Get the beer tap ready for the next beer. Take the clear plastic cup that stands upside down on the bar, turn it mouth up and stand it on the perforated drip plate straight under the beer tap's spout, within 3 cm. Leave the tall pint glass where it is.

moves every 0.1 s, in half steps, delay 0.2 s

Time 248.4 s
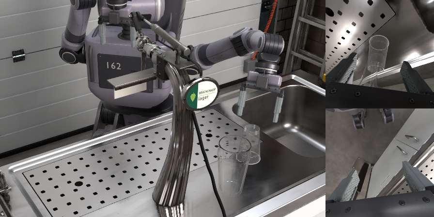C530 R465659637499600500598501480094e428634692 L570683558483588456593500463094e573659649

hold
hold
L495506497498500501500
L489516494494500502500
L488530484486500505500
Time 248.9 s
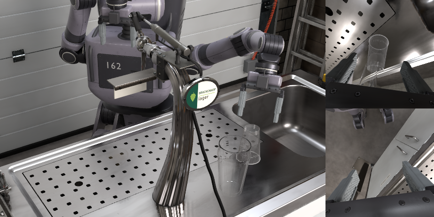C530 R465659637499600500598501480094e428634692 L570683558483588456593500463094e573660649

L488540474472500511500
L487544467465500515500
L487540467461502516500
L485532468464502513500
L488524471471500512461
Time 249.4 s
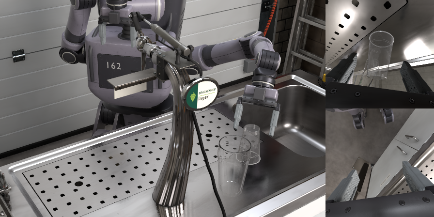C530 R465659637499600500598501480094e428634692 L566692552476575439593500464094e583665655

L490520477481500509500
L493518480
L495512486
hold
L502506499500500500500
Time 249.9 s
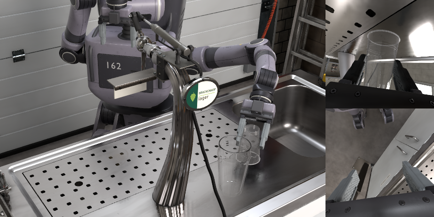C530 R465659637499600500598501480094e428634692 L564698545471560426593500463058e589672657

hold
hold
L500506500
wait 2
L498490504502500499497
L494472511502504493500
L484458524504516478500
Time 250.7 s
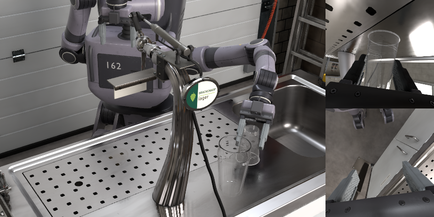C530 R465659637499600500598501480094e428634692 L563698545470560426593500463057e589673657

L475462538508530461500
L472474543509542447500
L474486544510546441500
L474494544510548438500
L474496544511548437500
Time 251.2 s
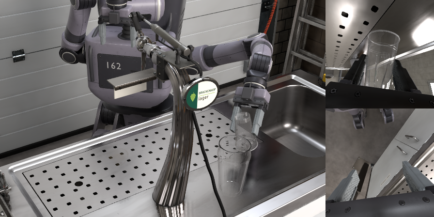C530 R465659637499600500598501480094e428634691 L559690552474571434581479445056e586666658

L476500545511548437500
L479502543511548437500
L479506543511548437500
L477506541513548438500
L480508538513548438500e473466508
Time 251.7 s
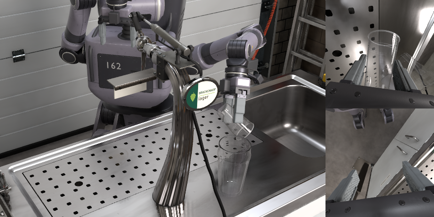C530 R465659637499600500598501480094e428634691 L552689564495586449527452416056e580658658

L481510536511548437500e473468508
L481512533510548438500e484486500
L484514530510548438500e492498494
L485520529511548440500e496504490
L483526526511546443500e499510487
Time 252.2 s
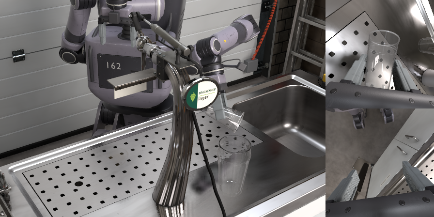C530 R465659637499600500598501480094e428634691 L547692574524585454462465415056e574651659

L483538523507536454500e502516485
L484546522506524468500e501512486
L489544515504512483500
L494536508500504494528
L497528503
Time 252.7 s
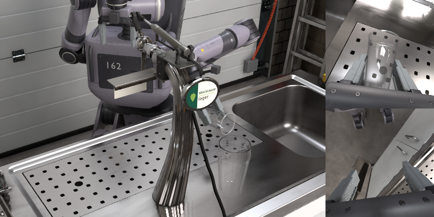C530 R465659637499600500598501480094e428634692 L543700581544573447425498434056e574654656

L500518500
L500510500
hold
hold
hold
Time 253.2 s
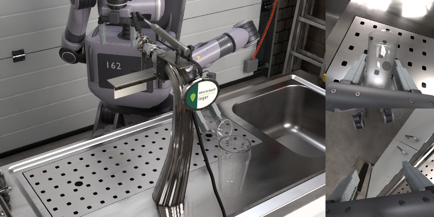C530 R465659637499600500598501480094e428634692 L542706582545571446423500436056e574654655

hold
hold
hold
hold
hold
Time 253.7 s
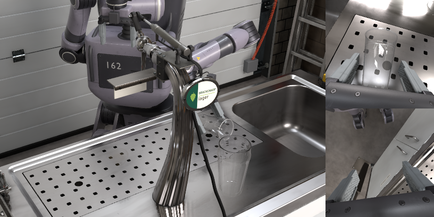C530 R465659637499600500598501480094e428634692 L542707582545572447423500436084e574655654

L500498500511500509500
L502498499521498518500
L503498500532498528500
L503498500542498535500
L501500502547498541500
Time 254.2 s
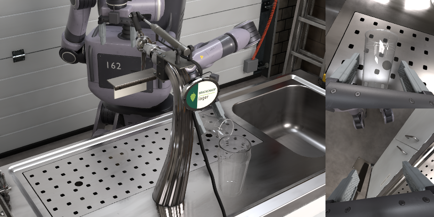C530 R465659637499600500598501480094e428634692 L542706582540578453424500435084e574655654

L501502502547498541500
L500504503547498541500
L500504503544498538474
L498504501535498531500
L498504501524498521500
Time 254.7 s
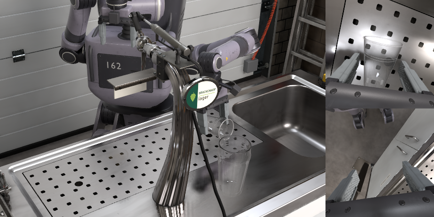C530 R465659637499600500598501480094e428634692 L542706582508599491425500434084e574660649

L501502502512500511500
hold
L500500500500500500500
hold
hold
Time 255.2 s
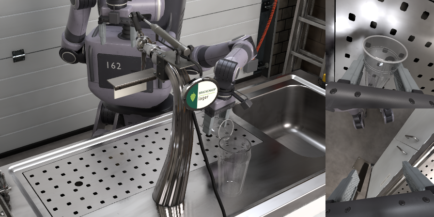C530 R465659637499600500598501480094e428634692 L542707583490599511425500434060e571664644

hold
L496484495499500498497
L489466491496502498500
L473456476482512497500
L462456459465524496500
L451464447452532494500
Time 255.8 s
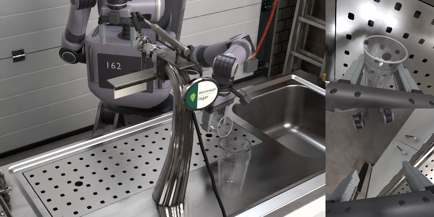C530 R465659637499600500598501480094e428634692 L541702581491599508424498435060e569663644

L446470441444536493500
L442478439441538493500
L439480436441538493500
L436482436444536493500
L432484435442538495500
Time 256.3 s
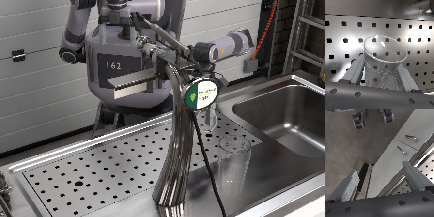C530 R465659637499600500598501480094e428634692 L527694566493593464408480467060e568659646

L431486436442538495500
L432488437444536493500
L432492440444536493497e498524483
L432494440442538495500
L432496440442538495500
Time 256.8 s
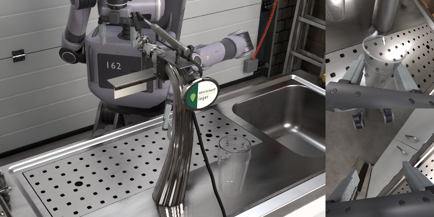C530 R465659637499600500598501480094e428634692 L509690549479565427403480510060e567660645

L430500444447536494500
L430514447458528494500
L437526449470520497500
L457532463484510500500
L480532480
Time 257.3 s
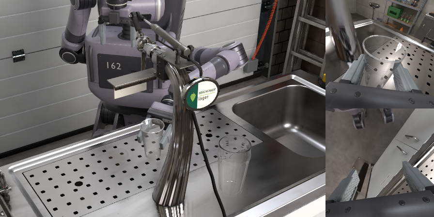C530 R465659637499600500598501480094e428634691 L490691534457530415410498544059e562668637

L496522493
L500508497500500500500
Le502504499
hold
hold
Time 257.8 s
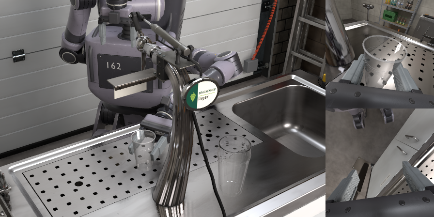C530 R465659637499600500598501480094e428634691 L486696530455526415412500547059e558674632

L500502500
L500506500
L500510500
L500510500
L500512500
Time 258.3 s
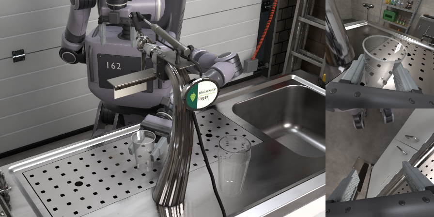C530 R465659637499600500598501480094e428634691 L486697530455526415412500547059e558675632

L500514500
L500500500
hold
L499496498500500500497
hold
